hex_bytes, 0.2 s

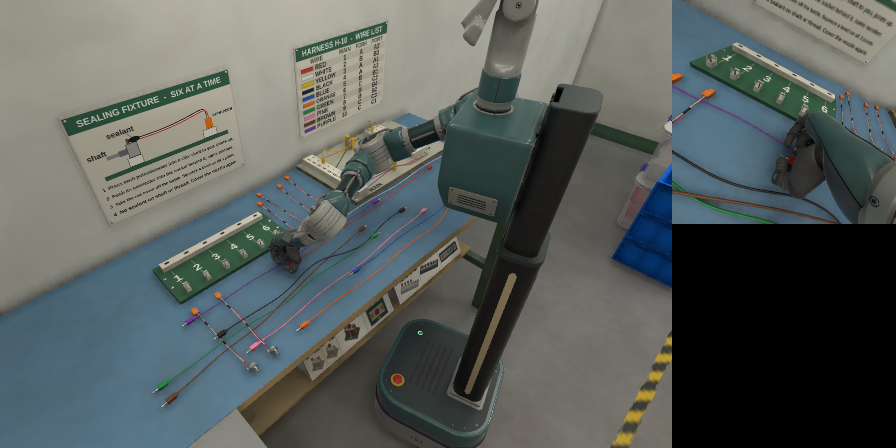R -146 796 754, -18 97 -19, -71 1 70, 8, tips 18 30 107, 18 64 108, 6 43 74, -10 40 66, -21 39 59. Base. Camera 1608, -1 65 76, 100 1 0

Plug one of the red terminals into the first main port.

83D7FE8B47F87F37FDEAB800800800800800800800800800800800800800800800800800800
